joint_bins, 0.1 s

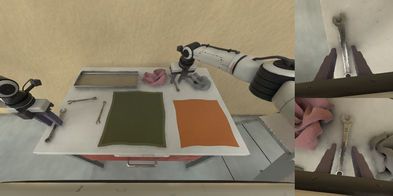R joints 80 17 -98 45 85 -61 21, 684 -182 819, 27 5 -96, 15 -99 -1, 40. L joints 74 81 -93 101 83 -72 24, 390 456 817, 0 0 -100, 3 -100 0, 39. Torso joints 368. Base. Head 0 52. Camera 145 0 1330, 62 0 -79, 0 -100 0

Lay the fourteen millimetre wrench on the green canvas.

128 128 128 128 128 128 128 81 128 128 128 128 128 128 128 78 128 128 128 128 128 128
